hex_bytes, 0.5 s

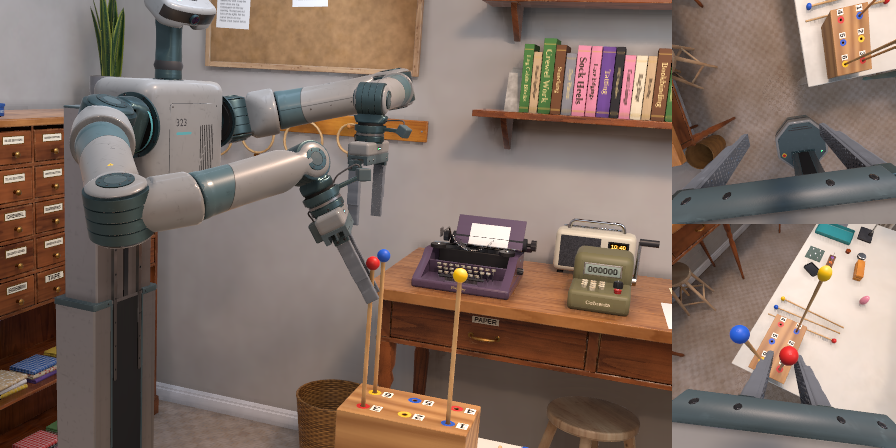R 82 376 1356, 50 87 -4, -7 0 -100, 39. L 81 302 1726, 0 100 0, -41 0 -91, 128. Camera 705, 1 19 98, 100 -5 0

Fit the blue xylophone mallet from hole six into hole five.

99777B3AB84580D795B2D800800800800800800000
